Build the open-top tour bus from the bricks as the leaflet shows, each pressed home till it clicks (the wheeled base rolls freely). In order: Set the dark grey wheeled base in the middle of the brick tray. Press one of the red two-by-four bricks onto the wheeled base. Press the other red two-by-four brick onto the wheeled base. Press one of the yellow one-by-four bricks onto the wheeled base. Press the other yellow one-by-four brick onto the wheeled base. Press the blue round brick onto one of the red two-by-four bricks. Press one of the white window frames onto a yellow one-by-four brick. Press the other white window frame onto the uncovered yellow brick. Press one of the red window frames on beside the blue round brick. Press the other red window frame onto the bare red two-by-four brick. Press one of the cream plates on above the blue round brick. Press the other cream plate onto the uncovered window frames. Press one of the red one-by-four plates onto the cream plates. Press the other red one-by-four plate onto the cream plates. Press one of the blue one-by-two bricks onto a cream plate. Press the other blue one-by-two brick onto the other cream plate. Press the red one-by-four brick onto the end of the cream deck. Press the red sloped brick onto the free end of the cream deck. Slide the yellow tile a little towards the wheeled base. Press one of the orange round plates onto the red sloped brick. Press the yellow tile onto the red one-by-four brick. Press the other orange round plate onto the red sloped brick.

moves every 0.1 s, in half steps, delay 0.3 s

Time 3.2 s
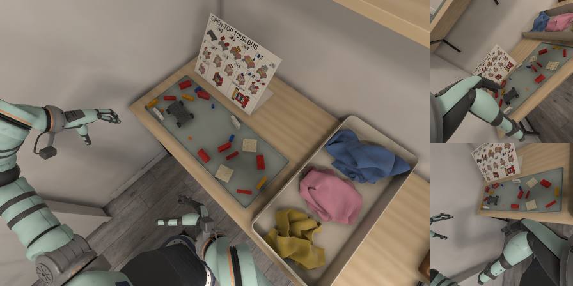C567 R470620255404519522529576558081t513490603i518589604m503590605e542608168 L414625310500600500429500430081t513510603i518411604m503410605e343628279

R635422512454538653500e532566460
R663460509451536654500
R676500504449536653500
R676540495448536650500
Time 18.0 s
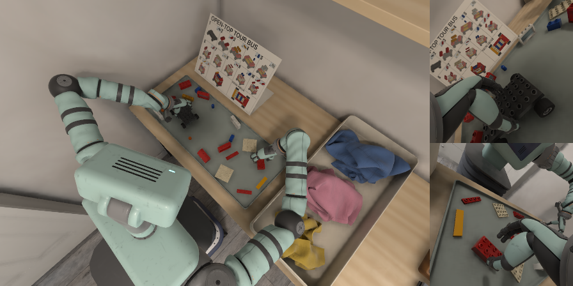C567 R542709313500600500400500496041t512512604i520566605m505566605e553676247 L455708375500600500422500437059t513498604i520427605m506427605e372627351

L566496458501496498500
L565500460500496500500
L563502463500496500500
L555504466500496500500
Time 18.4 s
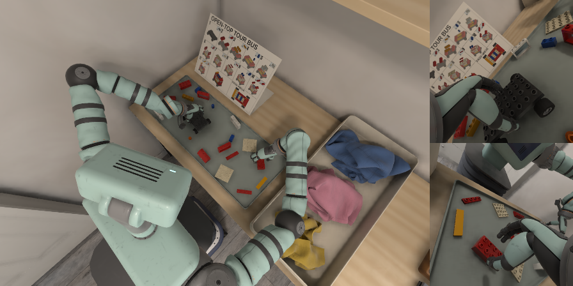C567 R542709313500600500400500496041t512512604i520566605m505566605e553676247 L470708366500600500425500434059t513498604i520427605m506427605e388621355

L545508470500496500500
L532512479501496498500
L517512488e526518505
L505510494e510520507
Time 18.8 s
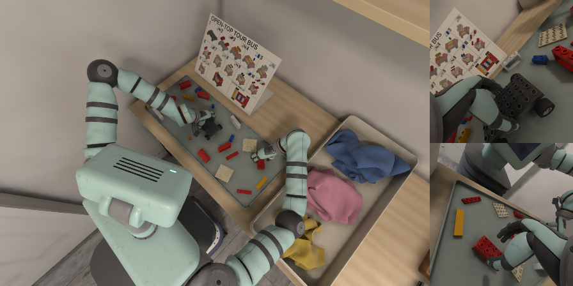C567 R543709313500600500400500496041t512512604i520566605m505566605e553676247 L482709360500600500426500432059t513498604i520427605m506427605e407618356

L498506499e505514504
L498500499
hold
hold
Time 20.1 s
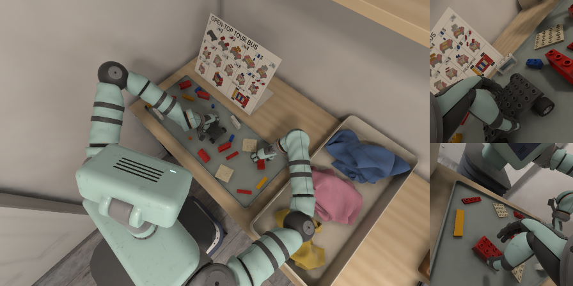C567 R542709313500600500400500496041t512512604i520566605m505566605e557668245 L487713357500600500428500431059t514498605i520427605m505427605e413621356

R500500496
R500512496
R499526497 Lt500482499m500508499
R499530497
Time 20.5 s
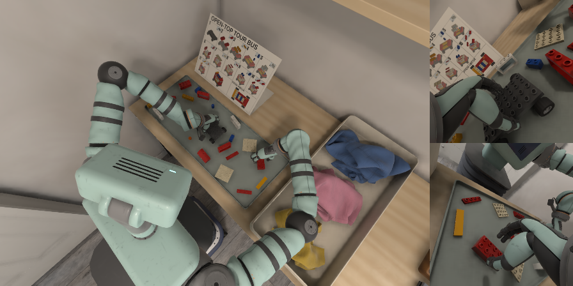C567 R543709313500600500400500496041t512512604i520566605m505566605e558665245 L487713357500600500428500431059t514498605i520427605m505427605e413621356

R499524497
R497512497
R499502497
hold
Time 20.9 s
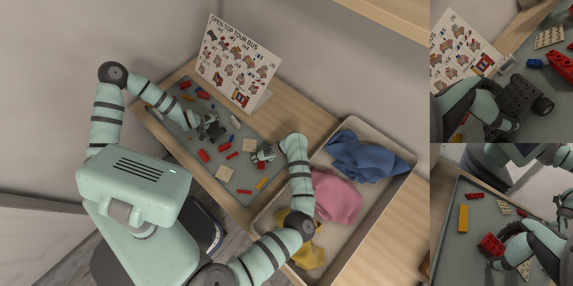C567 R543715313500600500400500496041t512512604i520566605m505566605e557668245 L487713357500600500428500431059t513498604i520427605m505427605e413621356

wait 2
R498498499
R498502499
R497502497 Lt499482500i500509500
R497502497
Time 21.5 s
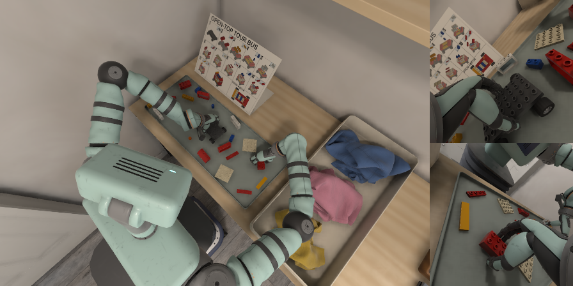C567 R543716313500600500400500496041t512512604i520566605m505566605e557669245 L487713357500600500428500431059t513498604i520427605m505427605e413621356

R499502497
R499502497
R499504497
R499506497
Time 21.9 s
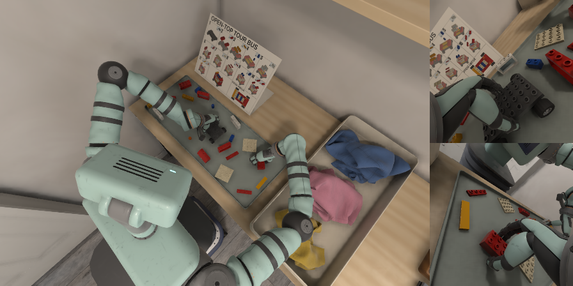C567 R542717313500600500400500496041t512512604i520566605m505566605e557670245 L487713357500600500428500431059t512498605i520427605m505427605e413621356

R499496497
hold
R501498498m500501500
hold
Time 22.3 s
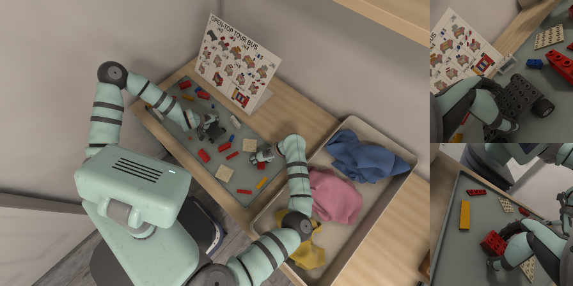C567 R542718313500600500400500496041t512512604i520566605m505566605e556670245 L486712357500600500428500431059t512498605i520427605m505427605e413621356

Lt502482499
hold
R499496497t500504500i500496500m500496500 Lt501488500i500506500m500505499
R499488497500502500500t500505500i500495500m500495500 Lt500497500i500502500m500501500
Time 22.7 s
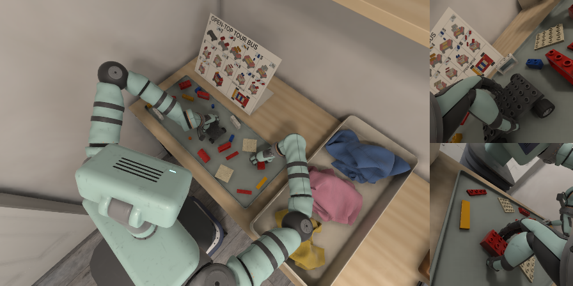C567 R543717313500600500400500496042t512512604i520566605m505567605e556670245 L487713357500600500428500431059t512498605i520427605m505427605e413621356

R499482497t500505500 Lt499501500i500499500m500499500
Rt500504500i500495500m500495500 Lt499501500i500499500m500499500
Rt500504500i500496500m500495500 Lt499502500i500498500m500498500
Rt500504500i500496500m500495500 L499494497t500502500i500497500m500497500
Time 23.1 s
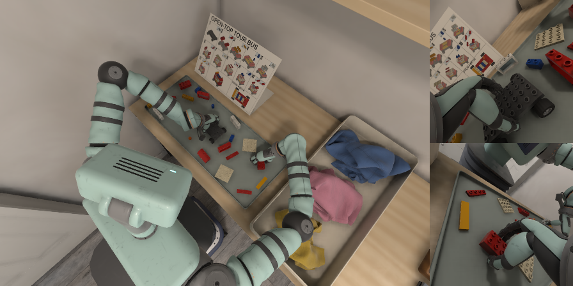C567 R543716313500600500400500496035t512515604i520562605m505563605e557669245 L487713357500600500428500431060t512499604i520426605m505426605e413621356

Rt500501500i500499500m500499500 L499488497t500505500i500493500m500493500
Rt501512497i500495498m500495498 L499476497t501503500
R499496497t502523493i499489497m499490496 L498464499t501501500
R499490497t503529490i498486496m499487495 L499452502i500498500
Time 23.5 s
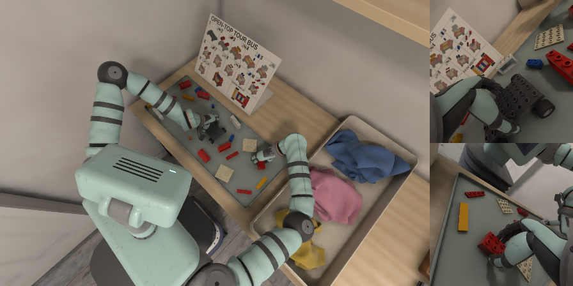C567 R543715313500600500400500497029t512518605i520559605m505559605e557669245 L487712357500600500428500431066t512502604i520423605m505423605e413621356

R498482499500502500500 L499446506
R492472503500510500500t503528490i498485496m500486495 L499442517
R480466510500518500500 L498440528
R463462523500526500500 L496446538
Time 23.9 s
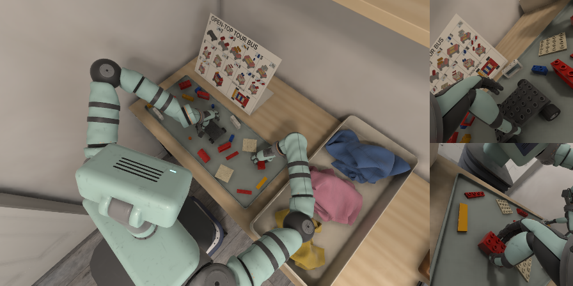C567 R543715313500600500400500497026t513520604i520558605m505559605e557668245 L487705357500600500428500431073t513504604i520418605m505418605e410617355

R449462534500530500500 L496452547e477498498
R439466542502530501500 L496460551e482504501
R430472547502530501500 L497468554
R427478548500530500500 L498480547
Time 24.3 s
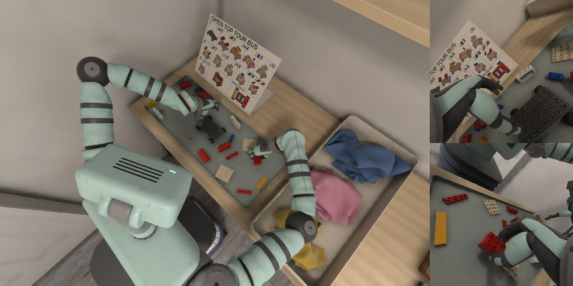C567 R537707317500600499401500512026t513520604i519558605m506558605e558666245 L486692365500600500428500431073t513504604i520417605m505418605e403613353

R428484551500530500500 L497490536
R426488550502530501500 L499496517
R426490550502530501500
R427494548502530501500
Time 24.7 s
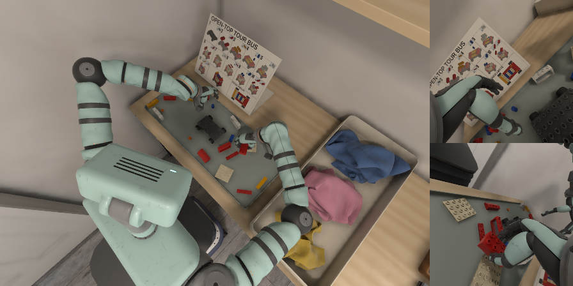C567 R522702328500600499406501535026t513520604i519558605m506558605e555664250 L486687376500600500428500431073t513504604i520417605m505418605e400614353

R430498547502530501500
R436504543502530501500e464490534 L499496497
R448508536503528499500
R462514524503526499500
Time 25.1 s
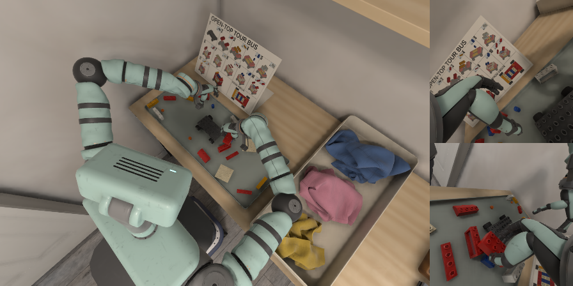C567 R506701340500600499417500555026t513520604i519558605m506558605e548663259 L486687378500600500428500431073t513504604i520417605m505418605e400614353

R476516513502520501500
R489508504502510501500
hold
hold
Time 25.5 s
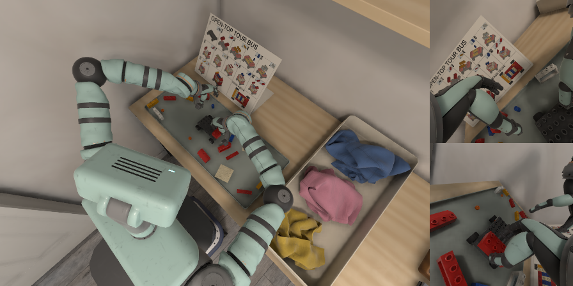C567 R496704348500600500429500571026t513520604i519558605m506558605e542661265 L486687378500600500428500431073t513504604i520417605m505418605e400614353

hold
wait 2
R502496496 L500498496
hold
hold
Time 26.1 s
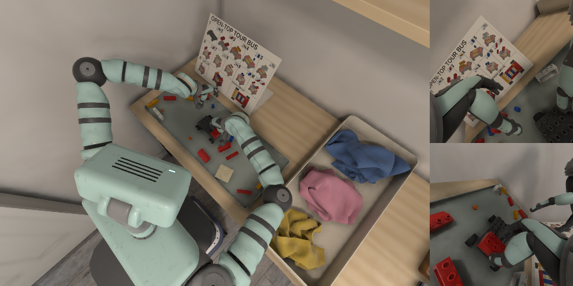C567 R495705348500600500431500573026t513520604i519558605m506558605e542661265 L486687378500600500428500431073t513504604i520417605m505418605e400614353

R496500494498502499500
R494504493497504501500
R495504496
R497502497
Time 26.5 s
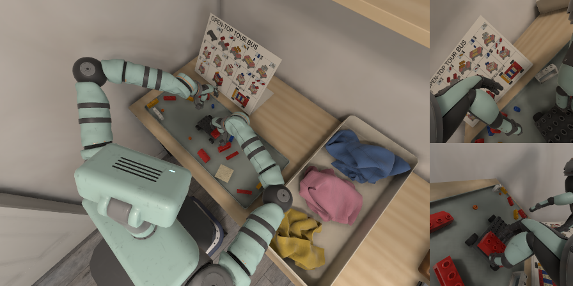C567 R495705348500600500432500573026t513520604i519558605m506558605e542661265 L486687377500600500428500431073t513504604i520417605m505418605e400614353

R500504496
R500506496
hold
L499496497
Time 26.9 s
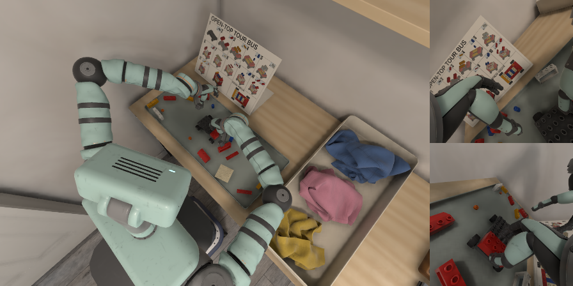C567 R494706348499600499433500574026t513520604i519558605m506558605e542662265 L486687377500600500428500431073t513504604i520417605m505418605e400614353

hold
hold
hold
R501506498
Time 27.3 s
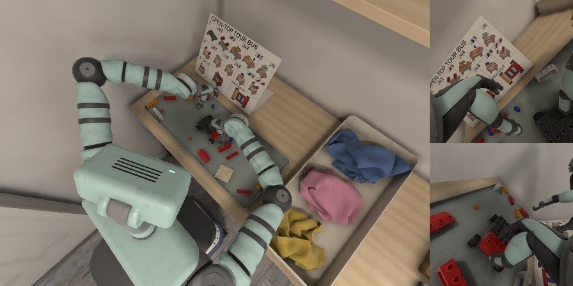C567 R494707347499600499433500574026t512520604i519558605m506558605e542662265 L486687377500600500428500431073t513504604i520417605m505418605e400614353

R501512498
R500518496
R502522496
R502524496
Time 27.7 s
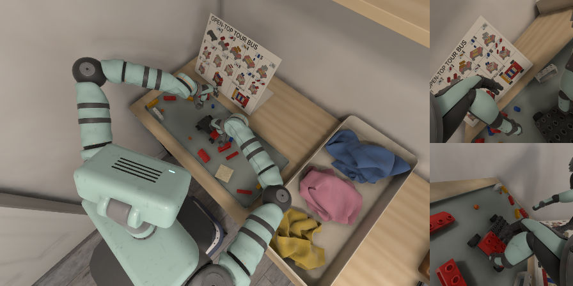C567 R494707348499600499433500574026t513520604i519558605m506558605e541662265 L486687377500600500428500431073t513504604i520417605m505418605e400614353

R502524496
R502524496
hold
hold
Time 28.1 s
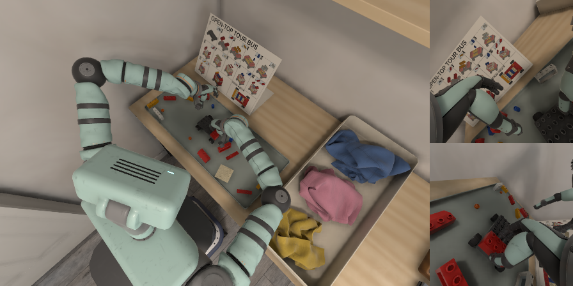C567 R494708348499600500433499574025t512520604i519558605m506558604e541663265 L486687377500600500428500431073t513504604i520417605m505418605e400614353

L499496502
L488488512502496501500
L471476530506488501500
L449464549511478501500
L425454562513470501500e447494486
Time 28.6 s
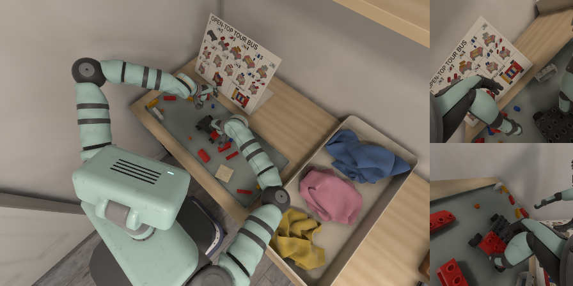C567 R494708348499600500433499574025t512520604i519558605m506558604e541664265 L485687377500600500428500431073t513504604i520417605m505418605e400614353

L406450569514464502500e435498483
R502522496 L394452568512458499500e428512484
L388464561508456497500e424528487
L390482548503456497500e429546491
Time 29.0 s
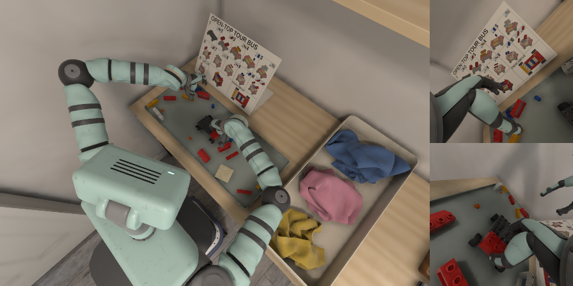C567 R494708348499600500433499574025t512520604i519558605m506558604e541664265 L472679389499600508442506419073t513504604i520417605m505418605e391613351

L403502534499458497500
L428520517493464497500e455574508
L458532505491472496500e474574512
L490540493490482498500e495574520
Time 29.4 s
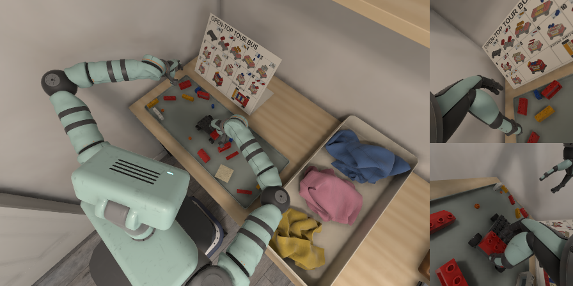C567 R494708348499600500433499574025t512520604i519558605m506558604e541664265 L448673402499599512470511405073t513504604i520417605m505418605e373620349

L509540484489488499500e512572526
L529534480491496500500e524570529
Re497514501 L539526478e529562527
L541518479496502500500e529550522
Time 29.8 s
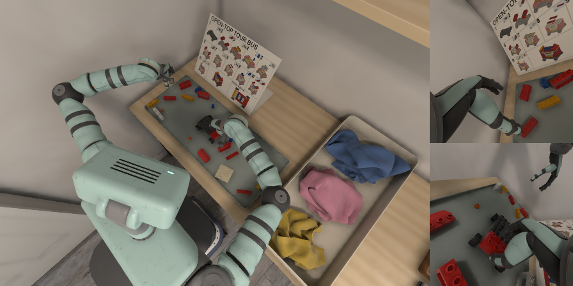C567 R494708348499600500433499574025t512520604i519558605m506558604e541664265 L440680403501600506488506401073t513504604i520417605m505418605e367638351

L534510483497504501500
L523504489
hold
hold
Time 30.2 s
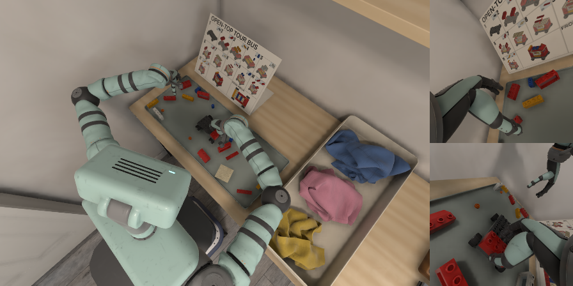C567 R494709348499600500433499574025t512519604i519557605m506558604e541664265 L449686398500600500489500401073t513504604i520417605m505418605e372650357

L500500500
hold
hold
hold
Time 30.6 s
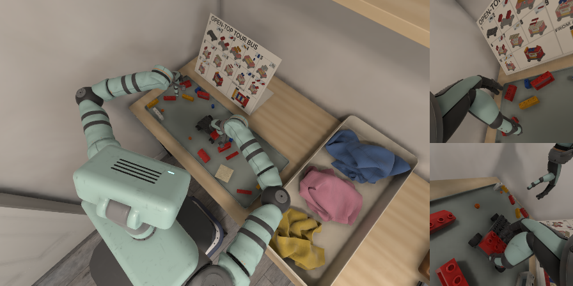C567 R494709348499600500433499574025t512519604i519557605m506558604e541664265 L451687397500600500488500401073t513504604i520417605m505418605e375652358

hold
L502500501
hold
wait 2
R502514496t502518495i500492498m499492498 L501494522500492500500t500495500i500504500m500505500
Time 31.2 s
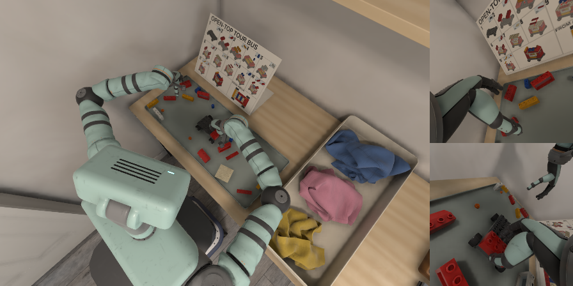C567 R494709348499600500433499574025t512519604i519557605m506558604e541664265 L451687397500600500488500401073t513504604i520417605m505418605e375653358

R502506496t500503500i500498500m500498500 L500494548500480500500t500489500i500510500m500510500
R502500496t500499500i500501500m500501500 L500506566500474500500t500487500i500511500m500512500
R502496496t500499500i500502500m500502500 L501518575500470500500t500489500i500511500m500511500
R500494496t500499500i500502500m500502500 L501532575500468500500t500495500i500504500m500505500
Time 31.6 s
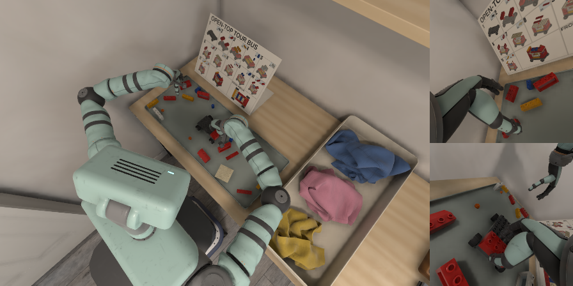C567 R494709348499600500433500574026t512519604i519557605m505558604e541664265 L451687401500600500492500400068t513501604i520420606m505421605e376653359

R500492496t500499500i500503500m500502500 L499546568502468501500t500496500i500505500m500503500
Rt500493499i500507500m500507500 L500558553502468501500t500494500m500503500
R499492497t500488500i500513501m500513501 L499566539502468501500t500499500i500502500m500501500
R499488497t500485500i500517500m500517501 L500560524503470499500t500494499i499504499m500504499
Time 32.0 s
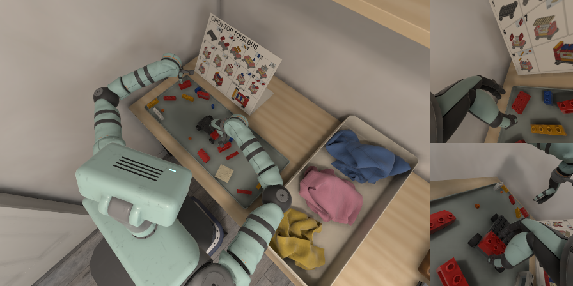C567 R494708347499600499433500574031t512516604i519560605m506560604e542663265 L451693417500600499515499401046t513490604i520431606m505432605e385660363

R502482496t500485500i500516500m500516500 L500546509503476499500t500502500i500500499m501500500
R511470496500502500500m500510500 L500524500502488501500t500502500i500499500m500499500
R524460496500506500500 L499506497502496501500
R545460494500508500500
